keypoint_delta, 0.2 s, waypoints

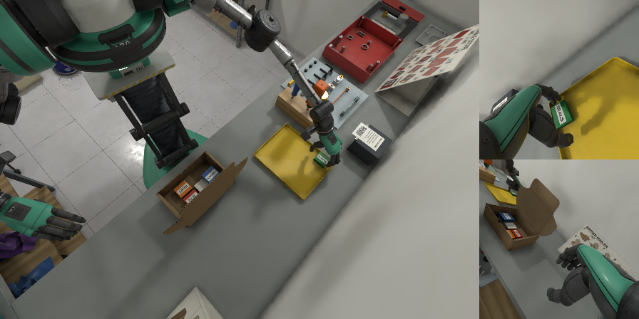R -428 651 80, 25 96 -8, 91 -27 -31, 53, tips 15 13 124, 21 81 125, 4 81 125, -12 81 122, -27 83 110. L 378 817 356, -1 100 -1, -72 0 69, 72, tips 15 -3 124, 23 -91 125, 7 -90 125, -10 -40 66, -21 -39 60. Base. Camera 1673, 5 92 38, 100 -6 0

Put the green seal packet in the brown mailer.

R500500500496501502504499499t500500500i500500500m500500500r500500500l500500500 L503502499509503494503498500t500500500i500500500m500500500r500500500l500500500 B500500500
